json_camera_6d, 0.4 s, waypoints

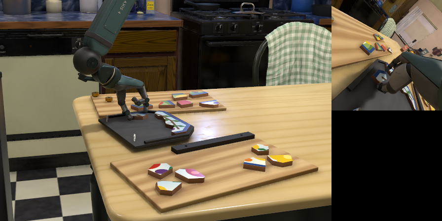R -86 4 1386, 23 90 36, 78 -40 49, 27, tips 15 18 124, 15 76 125, 6 44 74. Base. Camera 1198, 2 -96 -29
{"arm": {"position": [-0.086, 0.004, 1.386], "rotation": [-0.586, -0.168, 0.792, 0.775, -0.400, 0.489], "gripper": 0.027, "thumb": [0.015, 0.018, 0.124], "index": [0.015, 0.076, 0.125], "middle": [0.006, 0.044, 0.074]}, "base": [0.000, 0.000, 0.000]}

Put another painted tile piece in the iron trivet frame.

{"arm": {"position": [-0.055, -0.004, 1.416], "rotation": [-0.602, -0.166, 0.781, 0.764, -0.404, 0.504], "gripper": 0.027, "thumb": [0.015, 0.018, 0.124], "index": [0.015, 0.076, 0.125], "middle": [0.006, 0.043, 0.074]}, "base": [0.000, 0.000, 0.000]}
